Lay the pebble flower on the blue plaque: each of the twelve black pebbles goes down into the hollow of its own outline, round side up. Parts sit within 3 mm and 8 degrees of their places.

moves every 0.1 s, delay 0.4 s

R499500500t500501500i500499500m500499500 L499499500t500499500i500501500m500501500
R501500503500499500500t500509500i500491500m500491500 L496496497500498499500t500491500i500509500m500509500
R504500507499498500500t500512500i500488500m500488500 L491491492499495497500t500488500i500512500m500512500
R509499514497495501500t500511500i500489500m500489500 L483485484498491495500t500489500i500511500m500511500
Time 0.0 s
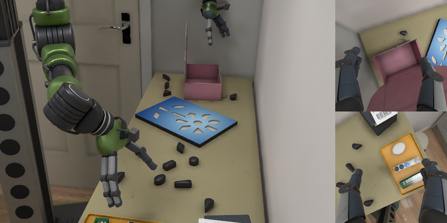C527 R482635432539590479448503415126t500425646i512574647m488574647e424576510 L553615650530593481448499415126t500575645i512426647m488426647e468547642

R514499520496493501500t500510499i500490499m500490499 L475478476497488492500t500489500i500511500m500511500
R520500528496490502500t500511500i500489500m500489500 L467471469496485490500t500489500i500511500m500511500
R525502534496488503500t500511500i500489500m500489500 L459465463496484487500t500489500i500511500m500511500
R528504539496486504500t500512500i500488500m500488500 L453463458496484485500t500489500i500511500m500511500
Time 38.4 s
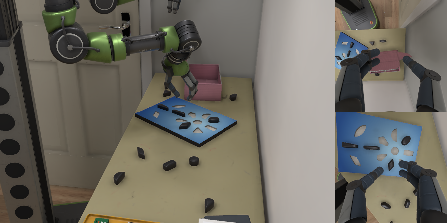C527 R513632556526595518585487449033t500474646i512524647m488525647e432576508 L507588666482598501527504596050t500535645i512467647m488467646e438570625

R495495507
hold
hold
hold
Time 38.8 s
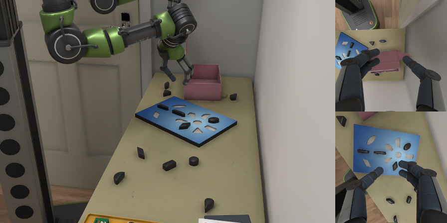C527 R510623561526594520585488448033t500474646i512524647m488525647e431576508 L507588666482598501527504596050t500535645i512467647m488467646e438570625

hold
B500498496
B499490483
B498480466
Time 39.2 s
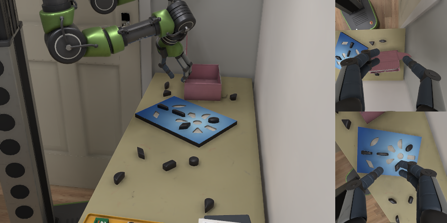C527 R509623563525594521585489448033t500474646i512524647m488525647e431576508 L507588666482598501527504596050t500535645i512467647m488467646e438570625

R499500495 B496472451
B495466441
B494462435
B494462435
B495466442
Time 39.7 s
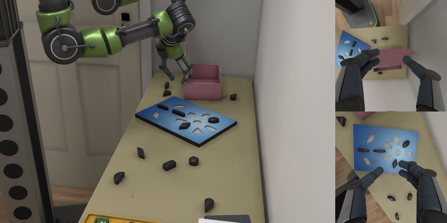C527 R510622551527595519581489442033t500474646i512524647m488525647e426576498 L515588654483598501534504594050t500535645i512467647m488467646e445570613

B496474453
B498483468
B499493485
R501499505499500500500
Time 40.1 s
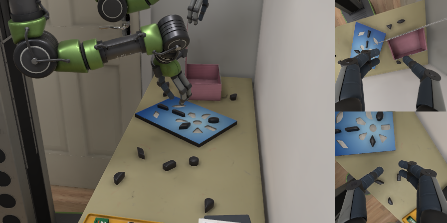C527 R506623510530594514568490428033t500474646i512524647m488525647e415576477 L531587610483598506551503586050t500535645i512467647m488467646e454570587

hold
hold
hold
hold
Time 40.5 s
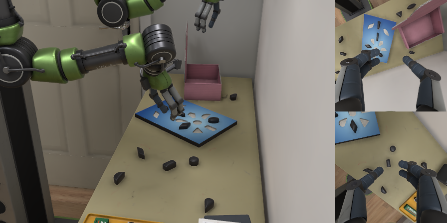C527 R502623496531594512562490423033t500474646i512524647m488525647e410576472 L535587593484598507558503582050t500535645i512467647m488467646e456570579

hold
R499502499e502503500 L499502499e501503500
R500508501e502509500 L499508501e501508500
R500516501e502517500 L500516502e501516500
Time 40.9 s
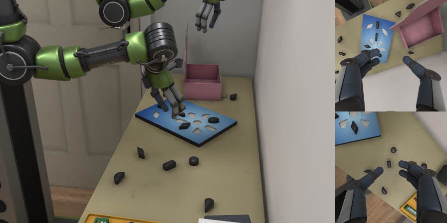C527 R503623497531595511563489423033t500474646i512524647m488525647e410576472 L535588595484598507557504582050t500535645i512467647m488467646e456570579

R499524501e501523500 L499524501e501523500
R499531500e500527500 L499531500e499527500
R498533499e500528500 L499532499e499529500
R499532499e501528500 L499532499e499529500
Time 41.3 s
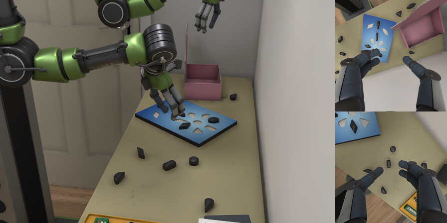C527 R503624497531594512562489423033t500474646i512524647m488525647e411578472 L535589594484598507557504582050t500535645i512467647m488467646e456572579

R499530500e501528500 L499530499e500528500
R499527500e501528500 L499527500e501528500
R499526500e501528500 L499527500e501528500
R499526500e501528500 L499526500e501528500
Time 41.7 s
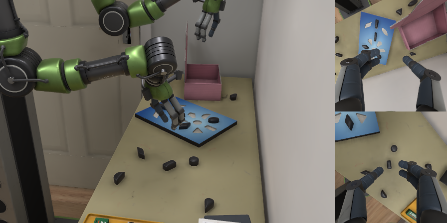C527 R503634497531595511563489423033t500474646i512524647m488525647e410587472 L535599595484598507557504582050t500535645i512467647m488467646e456581579

R499527500e501528500 L499526500e501528500
R499528500e501528500 L498527500e501528500
R499528500e501528500 L499527500e501528500
R499527500e501528500 L499527500e501528500
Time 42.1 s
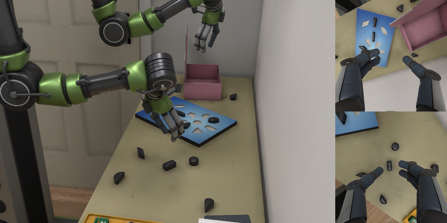C527 R503643497531594511563489423033t500474646i512524647m488525647e410596472 L535608595484598507557504582050t500535645i512467647m488467646e456590579

R499527500e501528500 L499527500e501528500
R499524500e501528500 L499524500e502528500
R499519500e502526500 L499519500e503525500
R499511500e502518500 L499511500
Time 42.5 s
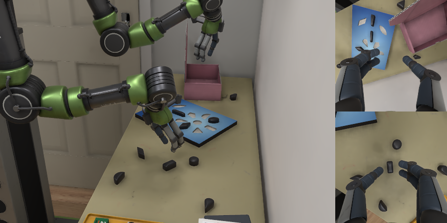C527 R503652497531594512562489423033t500474646i512524647m488525647e410605472 L535617595484598507557504582050t500535645i512467647m488467646e456599579

hold
hold
hold
hold
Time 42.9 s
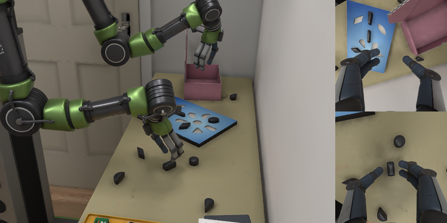C527 R503659497531594512563489423033t500474646i512524647m488525647e410613472 L535624595484598507557504582050t500535645i512467647m488467646e456607579

R499506499
R500511498t500501500i500499500m500498500
R500515498t500505499i500496499m500496499
R499516499t500504500i500496500
R499513499t500505500i500495500m500494500
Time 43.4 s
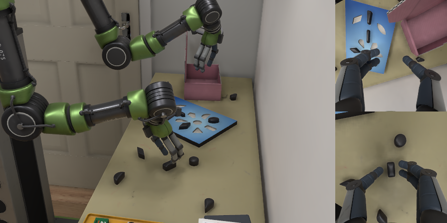C527 R503660497531594512563489423033t500474646i512524647m488525647e411614472 L535625595484598507557504582050t500535645i512467647m488467646e457607579

R499510500t500504500i500496500
R499506500t500505500i500495500m500496500
Rt500505500i500495500m500495500
R499501500t500505500i500495500m500494500
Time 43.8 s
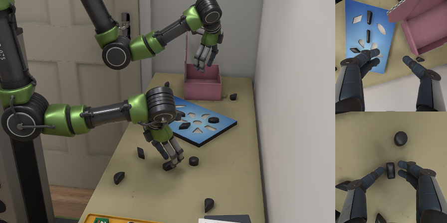C527 R503664497531594512563489423026t500478645i512521646m488521646e410614472 L535625595484598507557504582050t500535645i512467647m488467646e456607579

Rt500501500i500499500m500499500
Rt500504498i500497498m500497498
Rt500507497i500495498m500495498
Ri500494498m500494498
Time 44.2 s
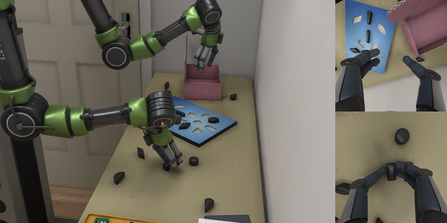C527 R503666497531594512562489423017t500482646i512517647m488517647e410614472 L535625595484598507557504582050t500535645i512467647m488467646e456607579

R499499500t500507497m500494498 L500499500
R499492500i500494498 L505500502500500499500
R500483501500501500500 L512500505
R503470506500504500500 L523500510500500498500
R509462513501510500500 L532501515501500497500
R518463528502521501500 L542503521501500496500
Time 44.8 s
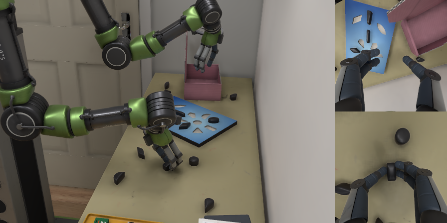C527 R503666496531594511562489423016t500483645i512517646m488517647e410614472 L536625595484598507557504582050t500535645i512467647m488467646e457607579

R528470542502532501500 L549506525501500496500
R536480555503541502500 L552510530
R540489562504545502500 L552515532
R541495565504548502500 L547524534
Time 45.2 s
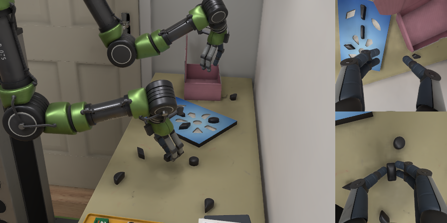C527 R505656500531595509555490417016t500483645i512516646m488517647e412614472 L545626599486599507558502582050t500535645i512467647m488467646e463604580

R542498566503549501500 L540532534
R543499567501550501500 L529542530500500501500
R543499567500549500500 L519550526500500502500
R540500563498546499500 L510554519499500503500
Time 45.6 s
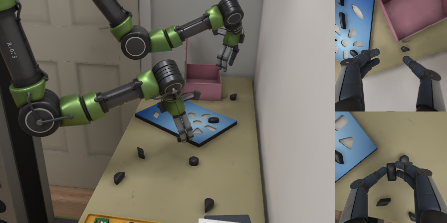C527 R517652517530595496512492401016t500483645i512516646m488517647e422612477 L561630609488599508557501582050t500535645i512467647m488467646e475597584

R536502557497542498500 L504552513
R528508545497532498500 L500545507
R519514531497523498500 L499536503500500500500
R511517517498514498500 L498525500
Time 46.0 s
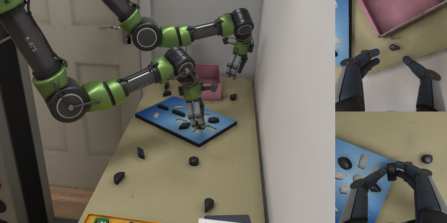C527 R531652537522596481460491409016t500483645i512516646m488517647e437606490 L570645618485599507557503582050t500535645i512467647m488467646e482592588

R505515508 L498517499
R502510502 L498509499
hold
R499501500500500500500
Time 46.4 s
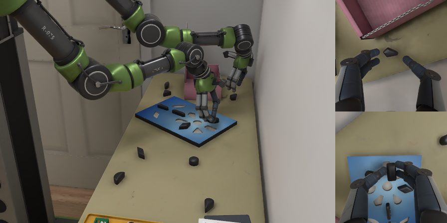C527 R539656550516595472434489426016t500483645i512516646m488517647e447598502 L570658620484598507557504582050t500535645i512467647m488467646e484590589

hold
hold
hold
hold
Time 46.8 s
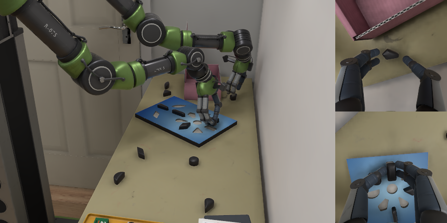C527 R539658550516594471432489427016t500483645i512516646m488517647e448597503 L570661620484598507557504582050t500535645i512467647m488467646e484590589

R499503499499499499500 L498501500
R499506499498499499500 L498503500500501501500
R499509499497499499500t500506498m500493497 L498507500
R499509499498499499500 L499509500
R499507500 L499510500t500496500i500503500m500503500
R499506499 L499509500t500497500
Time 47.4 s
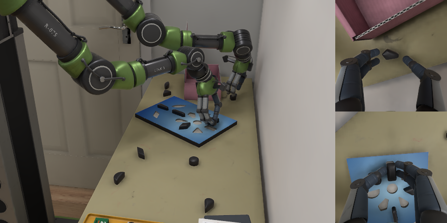C527 R539659550516594471432489427016t500483645i512516646m488517647e448597503 L570661620484598507557504582050t500535645i512467647m488467646e484589589

R499504499 L498507499t500490500i500510500m500510500
R499503499t500505499i500495499m500495499 L498505499t500497500i500503500m500502500
Rt500502500i500498500m500498500 Lt500498500i500503500m500502500
Rt500499500i500501500m500501500 Lt500498500i500505500m500505500
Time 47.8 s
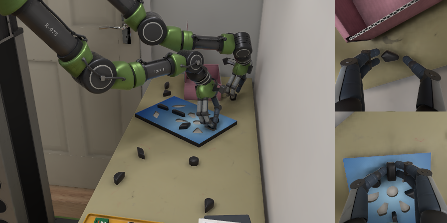C527 R539662550517594469433488427016t500483645i512516646m488516646e448596504 L570664620483598507558504581047t500533645i512468647m488468646e486588590

Rt500498500i500502500m500502500 Lt500499500m500505500
Rt500496500i500503500m500503500 Lt500501500i500505500
Rt500496500i500504500m500503500 Lt500498500i500501500m500501500
Rt500495500 Lt500494499i500502499m500502499
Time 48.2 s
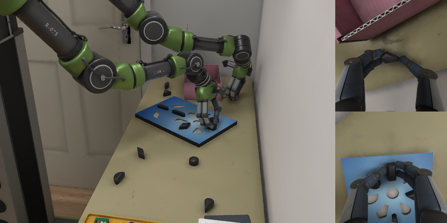C527 R539663550517593469433488427017t500483645i512517647m488517647e449596504 L570666620483598507558504581038t500528645i512473647m488473646e486588590

Rm500502499 Lt500490498i500504499m500504499
Rt500496500 Li500505498
Rt500496501 Lt500492498i500506498m500506498
R499499499t500492501i500504499m500504500 L499498500i500507498m500507498
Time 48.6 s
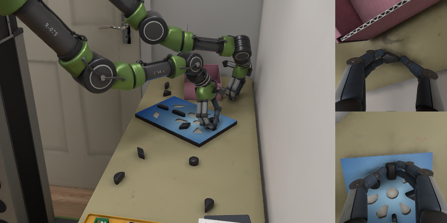C527 R539663550517594469433488427023t500480644i512521647m488520647e449596504 L570666620483598507558504581035t500528646i512477647m488476647e486588590

R499493499t500482501i500512500m500513501 L499492499
R499486498500499500500t500479501i500512500 L499483498501499499500
R498475495501496498500 L499471493502496495500
R497466490502490496500t500498500 L499462486504491491500
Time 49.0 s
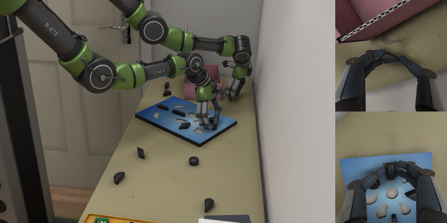C527 R539663550517594469433488427027t500478644i512522647m488522646e449596504 L570666620483598507558504581033t500526645i512477646m488476646e486588590

R495468479503480492500t500504500 L498459475506482483500
R493474469503470489500 L497463464507473475500
R492484462501463485500t500503500 L495475459505466470500
R492491459499460483500 L493485458503462469500
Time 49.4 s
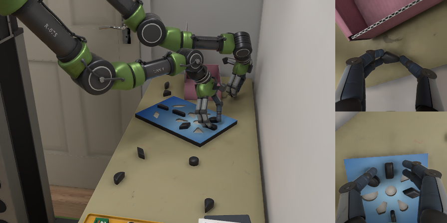C527 R539657549520593470436489424057t500459645i512533647m488534647e446599502 L570660619487599508555501584033t500526645i512477646m488476646e482591588

R492496458495460482500t500501500 L490494462499460469500
R492499458491460482500 L488499467496459470500
R492500457486461482500 L485502471492458472500
R492500457482462483500 L483504474489458473500
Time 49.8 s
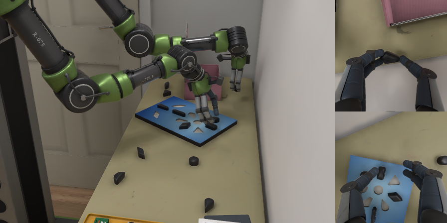C527 R538651539540590483466498406053t500464645i512534647m488534647e434607489 L570650607512598514523484596033t500526645i512477646m488476646e472599581

R492500456478464484500 L481505477486458475500
R492500456475465485500 L480505479483458476500
R493500456472467487500 L479505482481458477500
R493500457469468489500 L478506484478459479500
